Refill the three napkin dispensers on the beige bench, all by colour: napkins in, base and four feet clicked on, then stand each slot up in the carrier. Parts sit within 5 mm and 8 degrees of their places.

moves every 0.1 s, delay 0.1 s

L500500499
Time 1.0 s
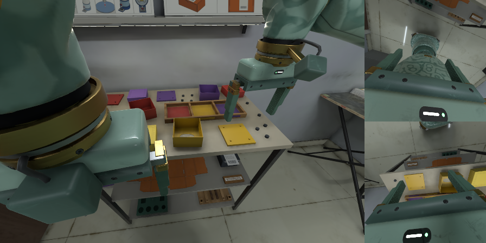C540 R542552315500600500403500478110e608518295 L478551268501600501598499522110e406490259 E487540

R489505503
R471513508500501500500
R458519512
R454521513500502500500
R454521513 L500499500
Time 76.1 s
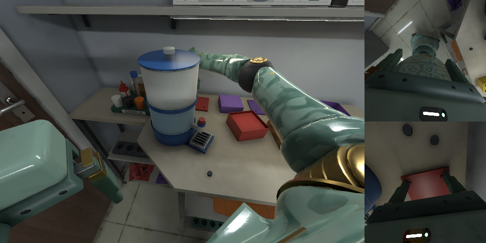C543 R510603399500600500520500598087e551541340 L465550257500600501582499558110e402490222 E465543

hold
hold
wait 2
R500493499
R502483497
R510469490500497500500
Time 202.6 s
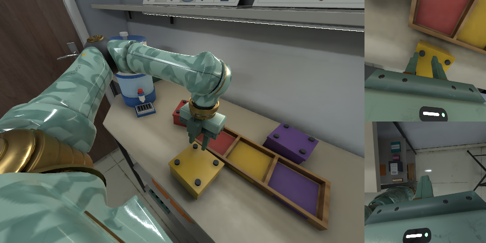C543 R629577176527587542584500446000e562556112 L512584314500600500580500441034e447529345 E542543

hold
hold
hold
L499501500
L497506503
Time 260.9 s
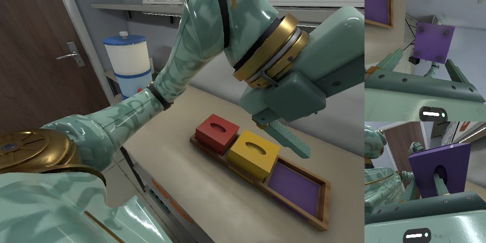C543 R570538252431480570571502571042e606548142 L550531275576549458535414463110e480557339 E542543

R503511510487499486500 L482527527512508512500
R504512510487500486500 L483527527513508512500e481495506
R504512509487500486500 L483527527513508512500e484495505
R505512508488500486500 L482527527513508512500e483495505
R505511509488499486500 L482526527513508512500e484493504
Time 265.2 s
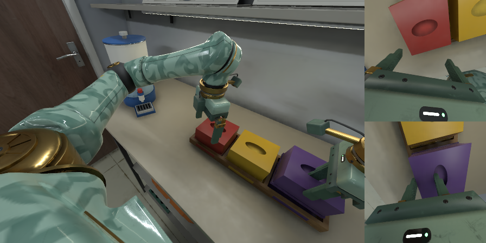C543 R576584281499599510565493575042e615538215 L518578326500600499531499405110e453545346 E542543

hold
hold
R499500499
R499502499
R500504499501500500500
R500505500
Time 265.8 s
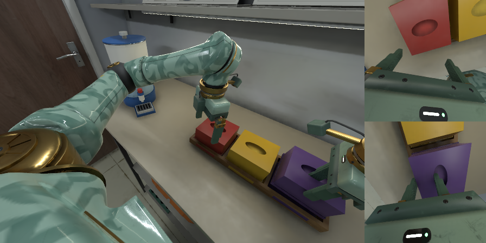C543 R576584280499599510565493575042e615538215 L518578326500600499531499405110e453545346 E542543

R500504499
R500502497
R500500496
R500499495
R499499496499499500500
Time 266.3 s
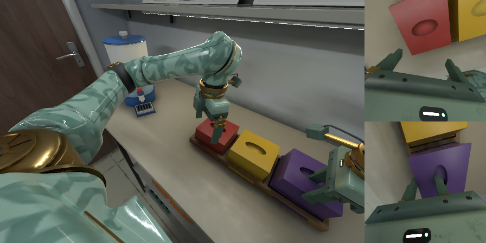C543 R576586280499599511565492575042e616539213 L518578326500600499531499405110e453545346 E542543

R499500499497500500500
R499501501495500499500
R500502501495500499500
R500502501495500500500
R499501501495500500500
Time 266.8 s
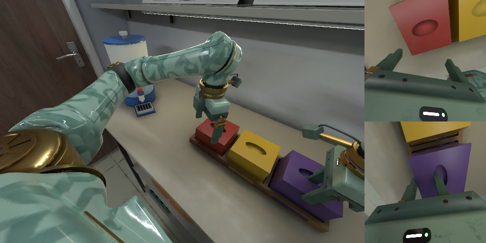C543 R576587279499600506565496576042e615538216 L518578326500600499531499405110e453545346 E542543

R499502501496499499500
R499502501498499499500
R500503501
R500503500
R500503500
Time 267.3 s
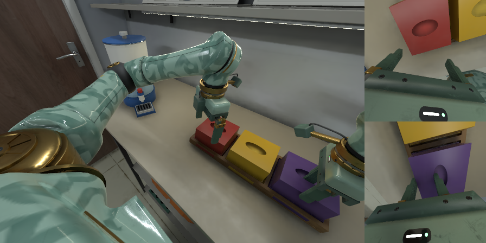C543 R576589280500600500565500576042e614538219 L518578326500600499531499405110e453545346 E542543

hold
hold
R499501500499500500518
hold
hold
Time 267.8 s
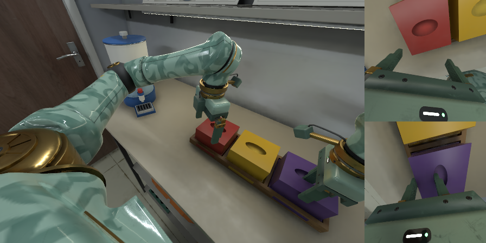C543 R576589281500600501565499576042e614538219 L518578326500600499531499405110e453546346 E542543

hold
hold
hold
R500485500 L481500495
R500469500 L463500491
R499457499e497479501 L452499489
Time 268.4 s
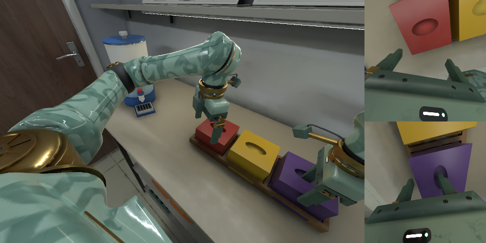C543 R576588281500600500565500576060e613537219 L516578325500600499531499405110e450545346 E542543

R498455499e496477501 L453499488
R500458499e495475501 L458499489
R500463499e495476500 L465500490
R499477499e497485499 L478500494
hold
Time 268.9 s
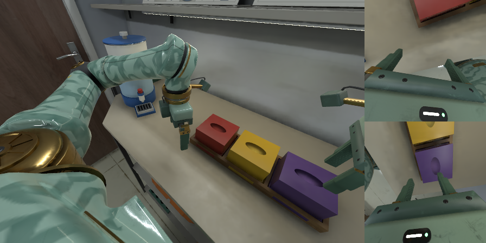C543 R576567281500600500565500576060e612525219 L495578320501600500531500405110e429544342 E542543

hold
hold
L499499499
hold
hold
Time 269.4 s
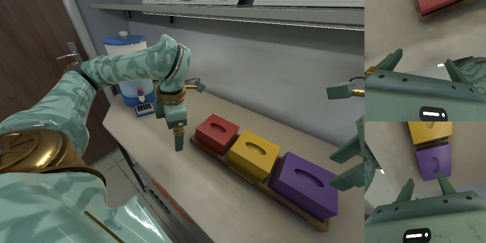C543 R576565281500600500565500576060e611524219 L492578319500600500531500405110e427544341 E542543

R500500500
hold
hold
hold
hold
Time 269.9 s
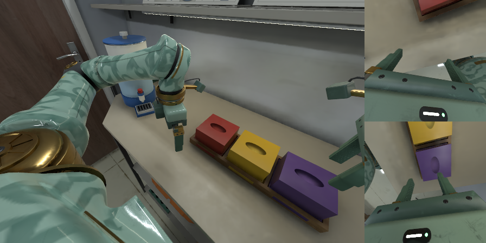C543 R576565281500600500565500576060e611524219 L492578319500600500531500405110e427544341 E542543

hold
hold
hold
hold
hold
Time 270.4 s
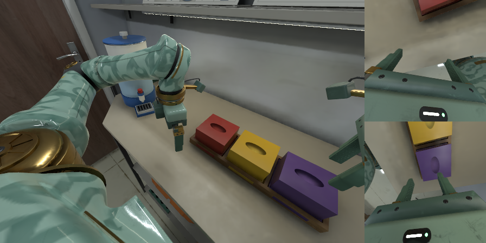C543 R576565281500600500565500576060e611524219 L492578319500600500531500405110e427544341 E542543

done
